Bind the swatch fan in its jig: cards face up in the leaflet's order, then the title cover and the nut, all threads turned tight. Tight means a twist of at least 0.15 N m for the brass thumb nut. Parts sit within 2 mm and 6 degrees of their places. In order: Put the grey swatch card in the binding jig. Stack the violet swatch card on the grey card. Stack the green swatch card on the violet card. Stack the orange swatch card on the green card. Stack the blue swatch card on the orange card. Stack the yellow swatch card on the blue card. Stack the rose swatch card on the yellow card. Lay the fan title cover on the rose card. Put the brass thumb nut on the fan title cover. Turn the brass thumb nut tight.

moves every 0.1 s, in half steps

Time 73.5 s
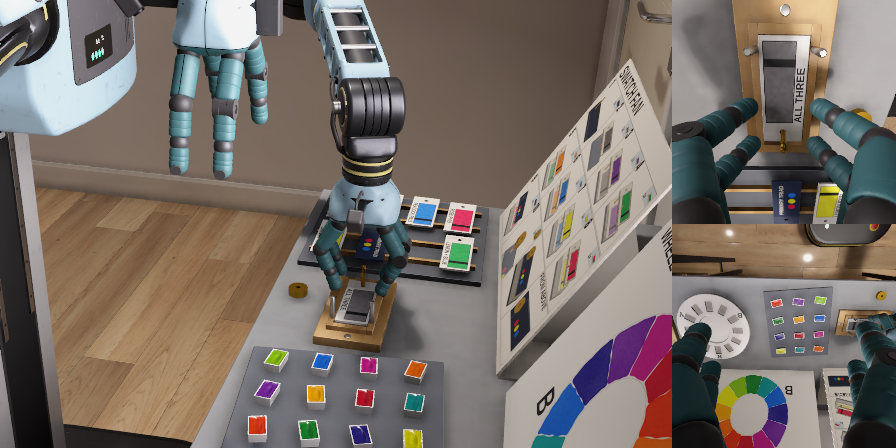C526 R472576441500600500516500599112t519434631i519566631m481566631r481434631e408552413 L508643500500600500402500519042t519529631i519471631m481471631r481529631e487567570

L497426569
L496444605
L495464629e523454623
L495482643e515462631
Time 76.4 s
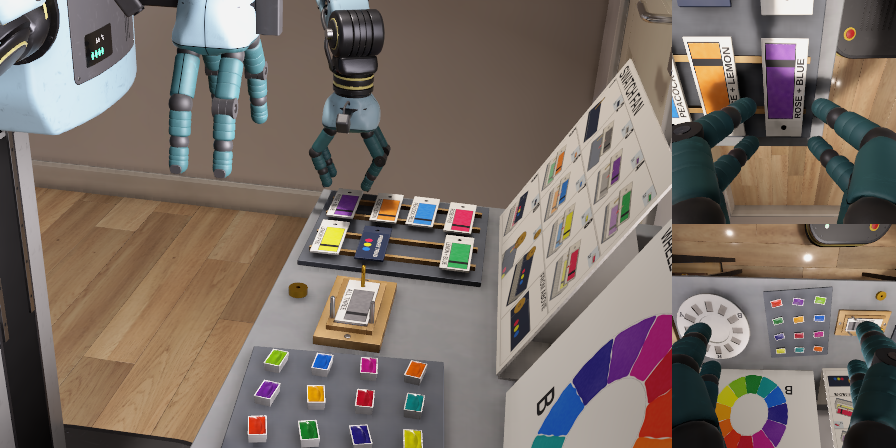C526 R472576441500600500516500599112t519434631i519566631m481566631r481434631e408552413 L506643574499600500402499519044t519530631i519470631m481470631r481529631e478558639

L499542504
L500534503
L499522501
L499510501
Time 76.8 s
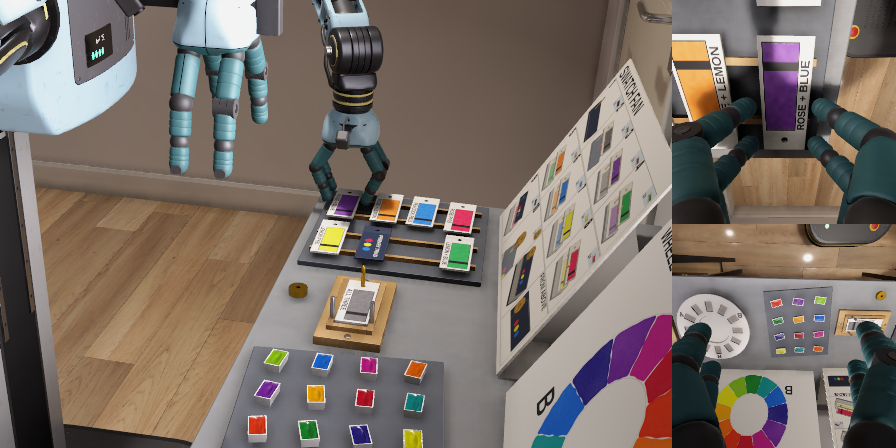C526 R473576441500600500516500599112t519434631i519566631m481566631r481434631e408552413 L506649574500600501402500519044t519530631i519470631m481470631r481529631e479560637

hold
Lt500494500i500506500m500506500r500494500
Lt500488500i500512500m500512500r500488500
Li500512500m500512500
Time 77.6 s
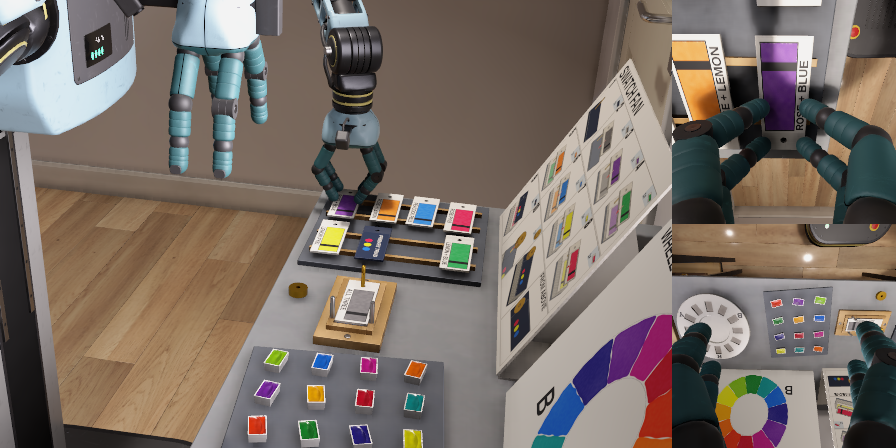C526 R472576441500600500516500599112t519434631i519566631m481566631r481434631e408552413 L506648574500600501402500519022t519519630i519481630m481481630r481519630e479560637

Lt500493499i500510498m500510498r500490498
Lt500493498i500511497m500511497r500488497
Lt500492498i500513496m500513496r500487496
Lt500491497i500514495m500514495r500486495
L499496501i500515494m500515494r500485494
L499486501t500490496i500517494m500517494r500483494
L498470493t500489496i500518493m500518493r500482493
L498456476t500488495i500519492m500519492r500481492
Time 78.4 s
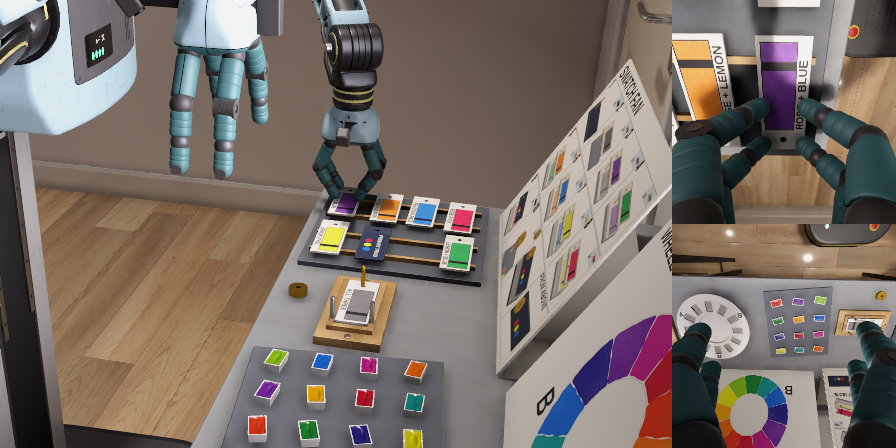C526 R473576441500600500516500599112t519434631i519566631m481566631r481434631e408552413 L506647574500600501402500519022t519518631i519481630m481481631r481518631e479560638

L499448449t500487495i500520492m500520491r500480491
L500448417t500486495i500522491m500522491r500478491e534472439
L503454391t500485494i500523490m500523490r500477490
L502460377i500524490m500524489r500476489
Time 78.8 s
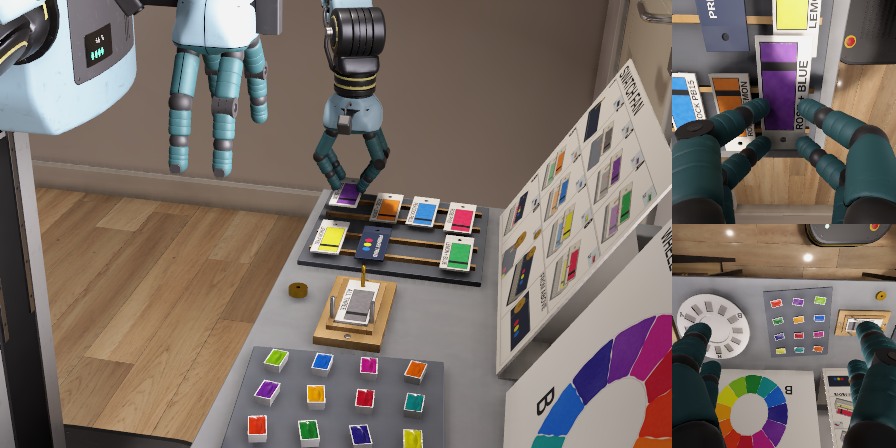C526 R472576441500600500516500599112t519434631i519566631m481566631r481434631e408552413 L506639562500600501402500519021t519518630i519481630m481481631r481518631e484556630

L501470370t500484493i500525488m500525488r500475488
L501476367t500483493i500526488m500526488r500474488
L499482366i500527487m500528487r500473487
L501486364t500481492i500529486m500529486r500472486e519502377
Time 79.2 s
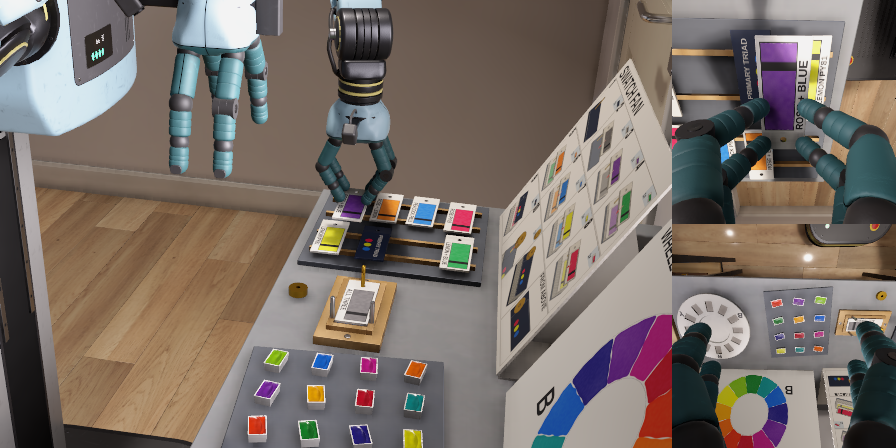C526 R472576441500600500516500599112t519434631i519566631m481566631r481434631e408552413 L507634541500600502402499519021t519518630i519481630m481481631r481518631e490555611

L501492364t500481491i500530485m500530485r500471485
L501496364
L499500366
L501504367
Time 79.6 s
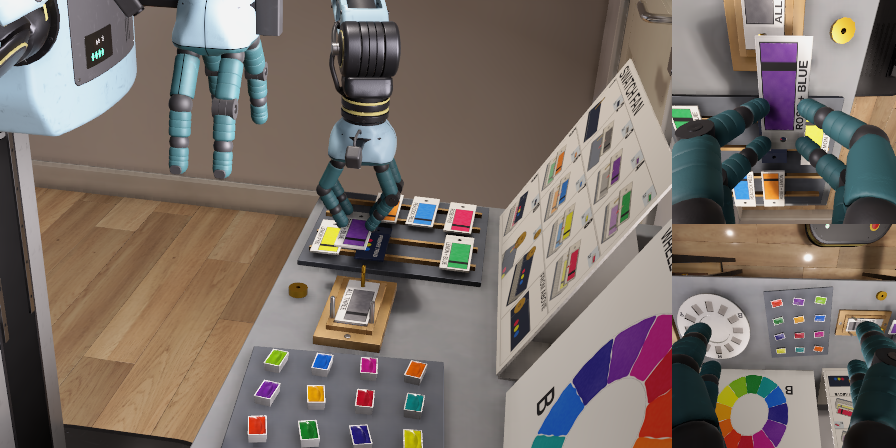C526 R472576441500600500516500599112t519434631i519566631m481566631r481434631e408552413 L508633519499600502402499519021t519518630i519481630m481481631r481518631e492557590

L500510383
L500512405
L500516436
L501518465
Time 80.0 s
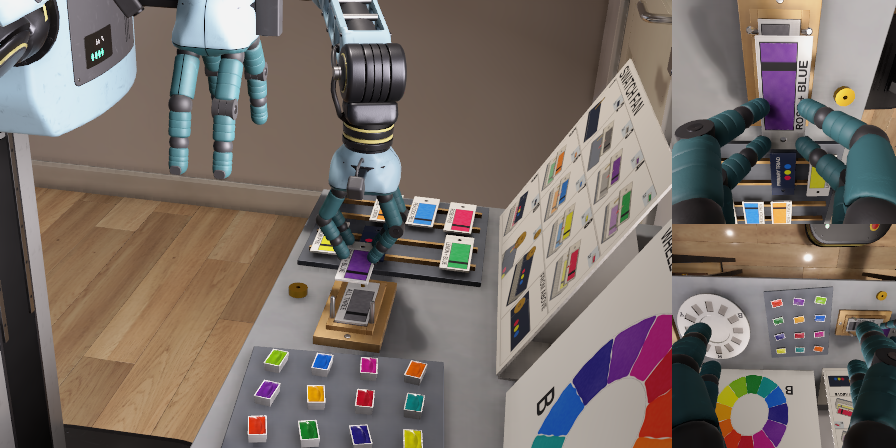C526 R472576441500600500516500599112t519434631i519566631m481566631r481434631e408552413 L508635502499600502402499519021t519518630i519481630m481481631r481518631e488562573

L501516484497502497500
hold
hold
hold
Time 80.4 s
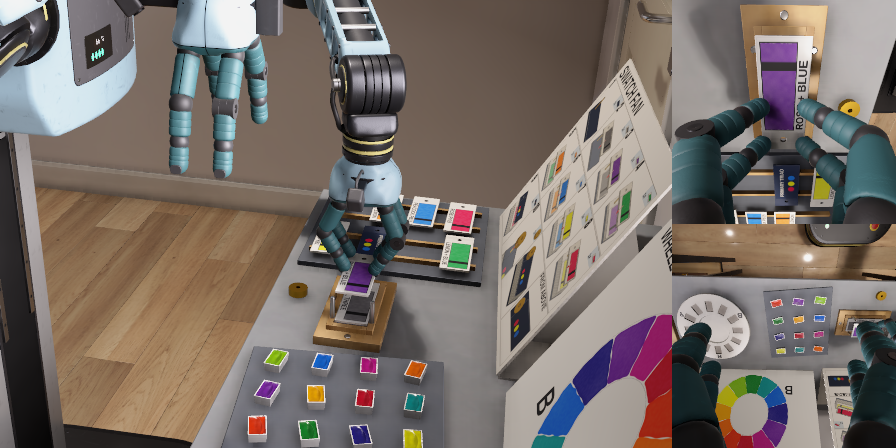C526 R472576441500600500516500599112t519434631i519566631m481566631r481434631e408552413 L508637499500600501402500520021t519518630i519481630m481481631r481518631e487564571

L500500503
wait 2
L499504501
L499510501
L497516503501500501500
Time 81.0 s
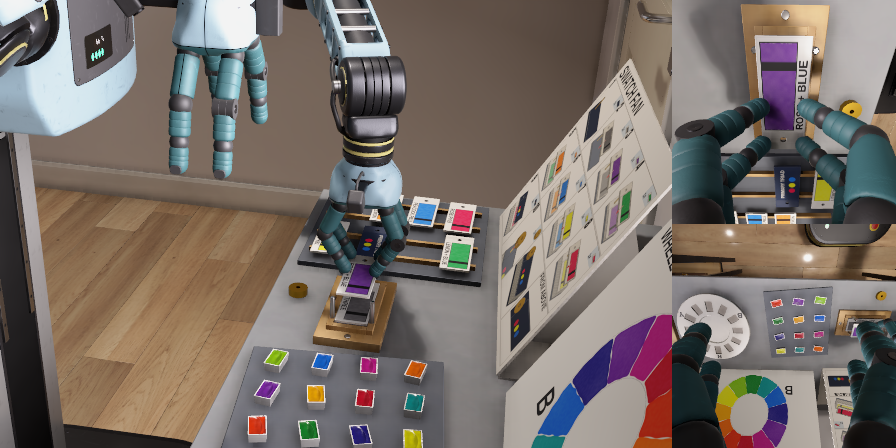C526 R472576441500600500516500599112t519434631i519566631m481566631r481434631e408552413 L508638499500600501402500520021t519518630i519481630m481481631r481518631e487564570

L497520503
L497522503
L499522501
L499514501
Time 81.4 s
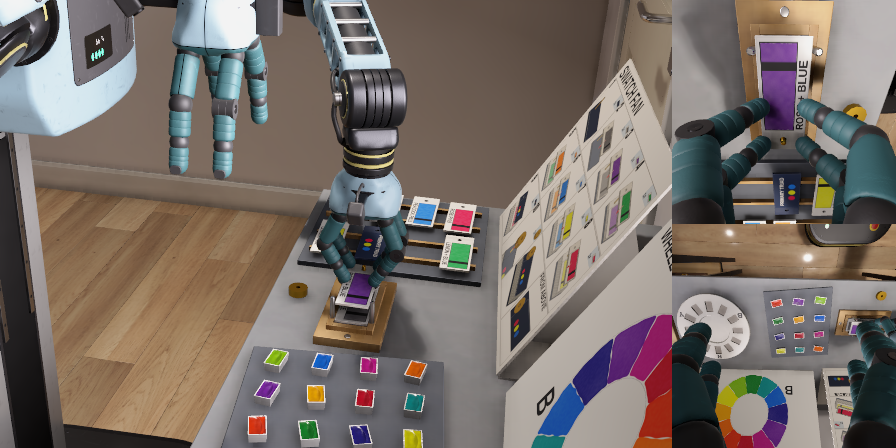C526 R472576441500600500516500599112t519434631i519566631m481566631r481434631e408552413 L508642499499600501402499520021t519518630i519481630m481481631r481518631e487566569

hold
L497502503
hold
hold
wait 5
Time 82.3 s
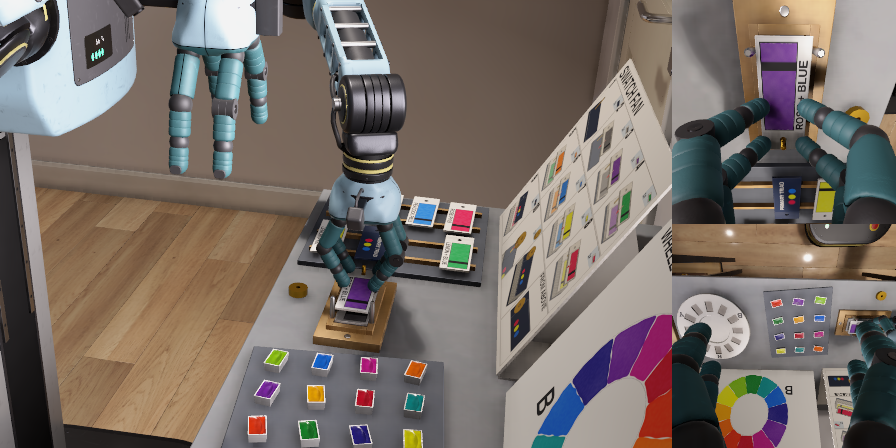C526 R472576441500600500516500599112t519434631i519566631m481566631r481434631e408552413 L508643499499600501402499520021t519518630i519481630m481481631r481518631e486567569

L499508504
L499516504
L497520503
L499518501
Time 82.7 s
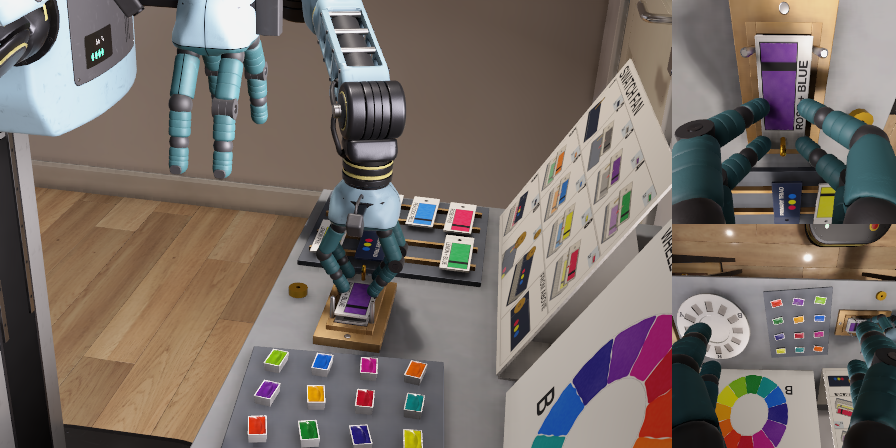C526 R472576441500600500516500599112t519434631i519566631m481566631r481434631e408552413 L508645499499600501402499520021t519518630i519481630m481481631r481518631e486568569

L499512501t500487494i500522490m500522490r500478490
Lt500498499i500506498m500506498r500494498
Lt500507501i500495500m500495500r500506500
Lt500508501i500493500m500492500r500508500
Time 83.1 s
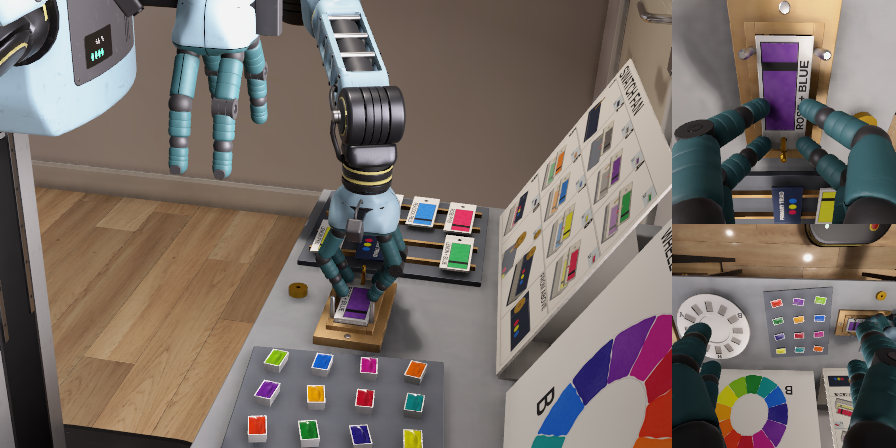C526 R472576441500600500516500599112t519434631i519566631m481566631r481434631e408552413 L508647499500600501402499520025t519521630i519480630m481480630r481520630e486569569

Lt500508501i500491501m500491501r500509501
Lt500503500i500492501m500492500r500505500
Li500497501m500498500r500502500
hold
Li500501500
Lm500501500
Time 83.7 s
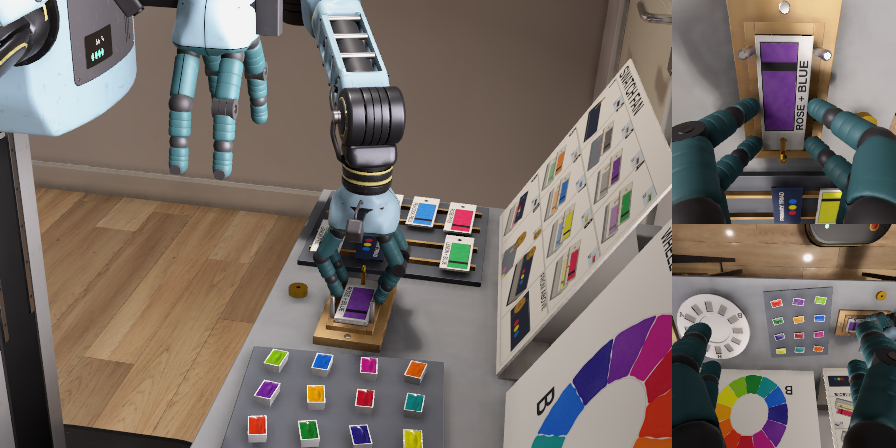C526 R472576441500600500516500599112t519434631i519566631m481566631r481434631e408552413 L508647499499600501402499520037t519526631i519474631m481473631r481526631e486569569

Li500501500
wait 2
L497472503t500504500i500496500m500497500r500504500
L502444507
L523426528
L549428553
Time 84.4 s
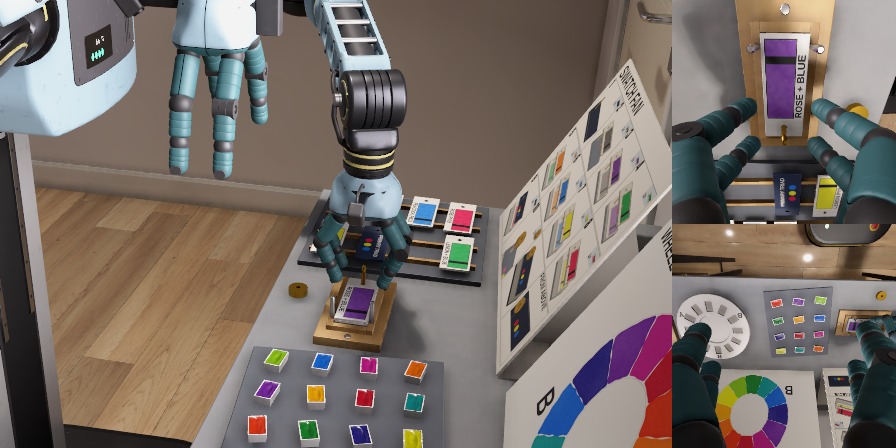C526 R472576441500600500516500599112t519434631i519566631m481566631r481434631e408552413 L509640500500600501402499520043t519530631i519470631m481471631r481530631e487565571

L575448578
L591470593
L596490599
L599502602499500499500
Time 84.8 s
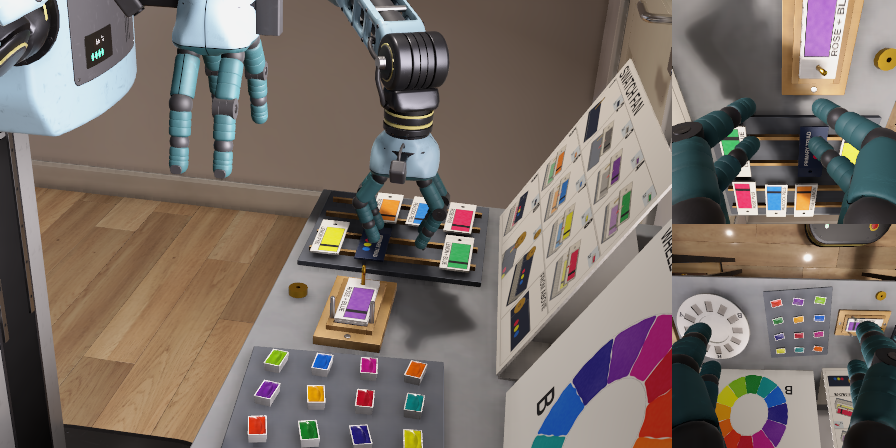C526 R473576441500600500516500599112t519434631i519566631m481566631r481434631e408552413 L522634514499600501402499520044t519530631i519470631m481471631r481530631e490562581

L599514605
L596522602
L582528588
L563532567
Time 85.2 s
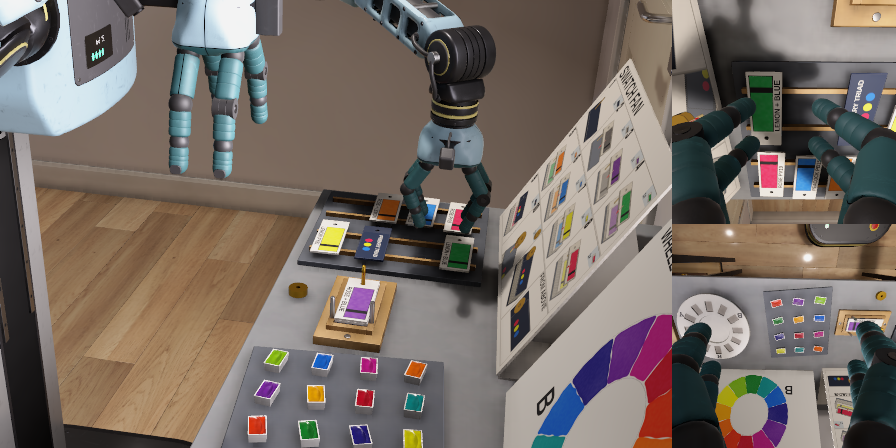C526 R472576441500600500516500599112t519434631i519566631m481566631r481434631e408552413 L538637530500600500402500520044t519530631i519470631m481471631r481530631e492565589

L540532545
L523528528
L510518515
hold
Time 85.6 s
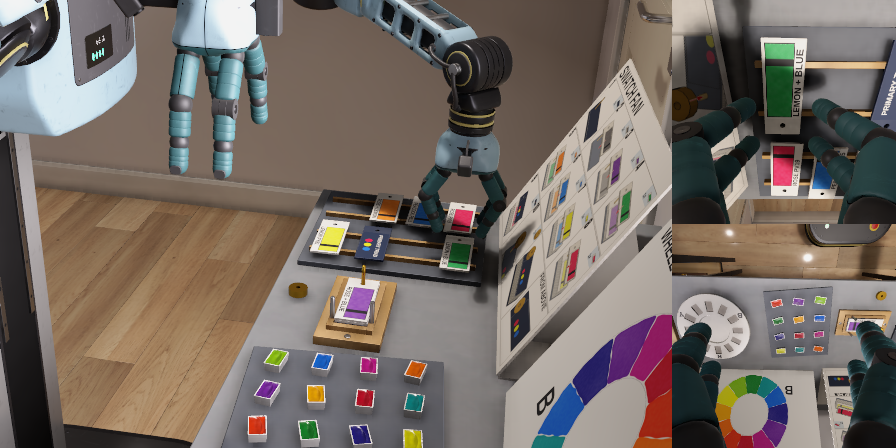C526 R472576441500600500516500599112t519434631i519566631m481566631r481434631e408552413 L544642535500600500402500520044t519530631i519470631m481471631r481530631e492568589

L500502506500502500500
hold
hold
hold
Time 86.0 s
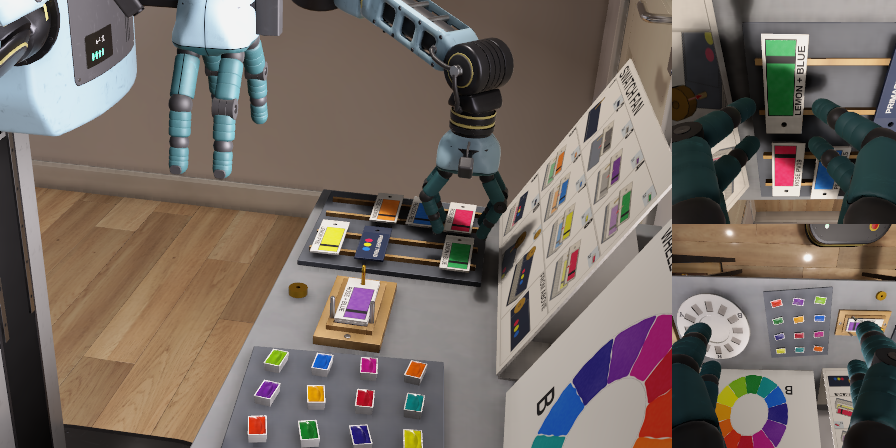C526 R472576441500600500516500599112t519434631i519566631m481566631r481434631e408552413 L544642536500600500402500521044t519530631i519470631m481471631r481530631e492569589

hold
L497518500
L497534500
L497540500
L499532501
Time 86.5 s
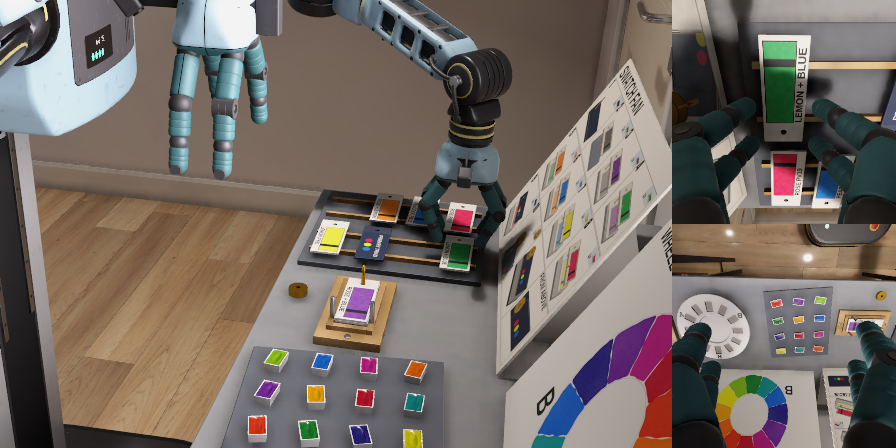C526 R472576441500600500516500599112t519434631i519566631m481566631r481434631e408552413 L544646535499600500402499520044t519530631i519470631m481471631r481530631e492571588

L497520503
hold
hold
Lt500495500i500506500m500505500r500495500
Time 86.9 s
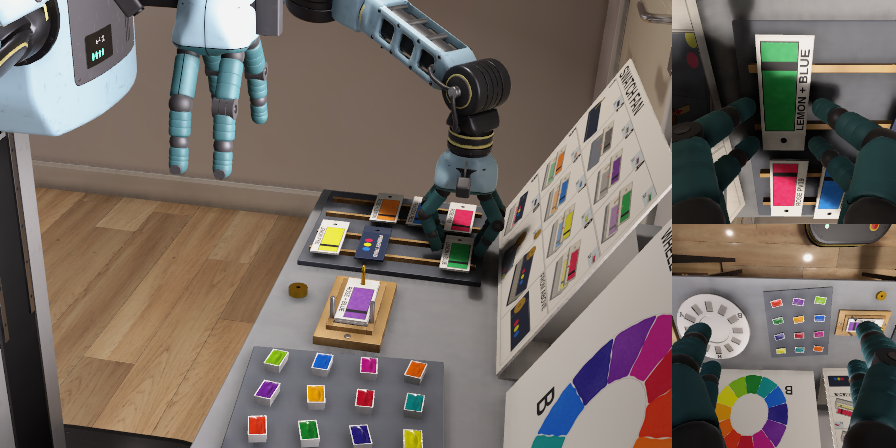C526 R472576441500600500516500599112t519434631i519566631m481566631r481434631e408552413 L544649535500600500402499521044t519530631i519470631m481471631r481530631e491572587

Lt500488500i500512500m500511500r500488500
Li500512500m500511500
Lt500499500i500503499m500503500r500497500
Lt500498498i500507497m500506498r500495498
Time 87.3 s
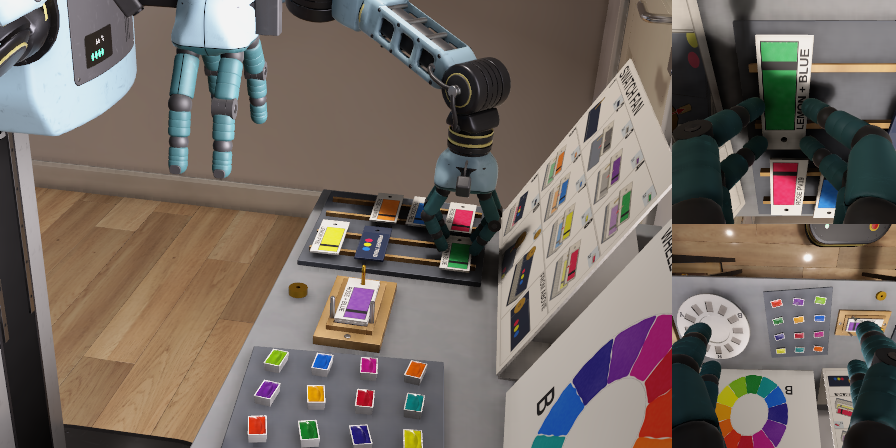C526 R472576441500600500516500599112t519434631i519566631m481566631r481434631e408552413 L544648535500600500402500521028t519521631i519477632m481478631r481522631e491572587

Lt500493498i500512496m500511497r500490497
Lt500492498i500512497m500512497r500489497
Lt500493499i500510498m500510498r500490498
Lt500493498i500511497m500511497r500489497
Lt500492498i500513496m500512496r500487496
Lt500491497i500514495m500514495r500486495
L499496501t500490497i500515495m500515495r500485495
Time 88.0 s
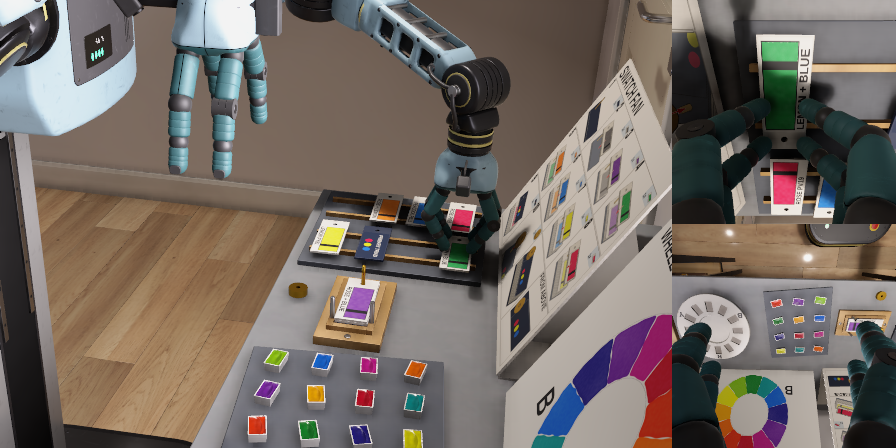C526 R472576441500600500516500599112t519434631i519566631m481566631r481434631e408552413 L544648535500600500402500521022t519519630i519482630m481482630r481519630e491572587

L499484501i500517494m500516494r500484494
L493468496t500489496i500518493m500517493r500482493
L483452489t500488495i500519492m500519492r500481492
L464444471500498500500t500487496i500520492m500520492r500480492e503460500
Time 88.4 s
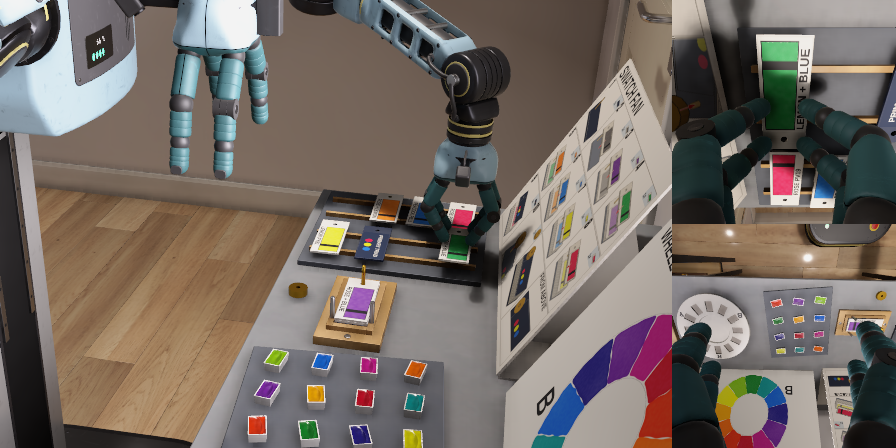C526 R473576441500600500516500599112t519434631i519566631m481566631r481434631e408552413 L543643534500600500402500521022t519519630i519481630m481482631r481519630e492570588

L444440449t500486495i500522491m500521491r500479491
L424446429i500523490m500523490r500477490
L412456418t500485494i500524489m500524489r500476490
L407468412t500484494i500525489m500525489r500475489
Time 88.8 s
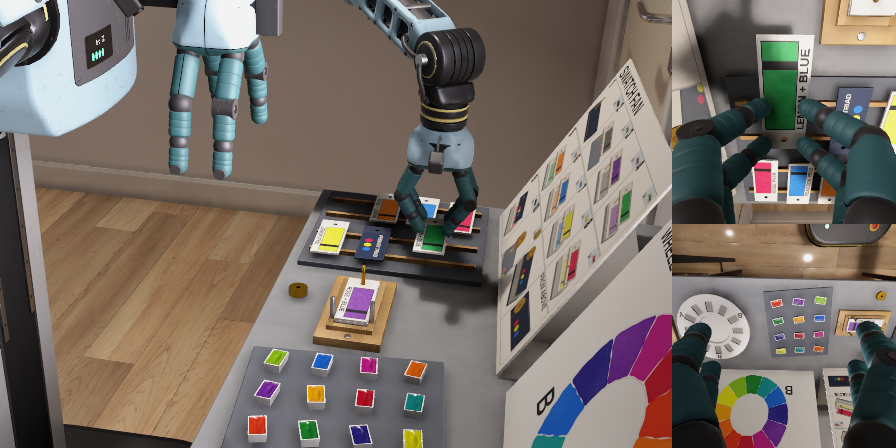C526 R472576441500600500516500599112t519434631i519566631m481566631r481434631e408552413 L531635523500600501402500520022t519519630i519482630m481482631r481519630e492563587

L405478411t500483493i500526488m500526488r500474488
L404488410t500482493i500527487m500527487r500473487
L404498410t500481492i500529486m500528486r500472486
L414506419i500530485m500529485r500471486
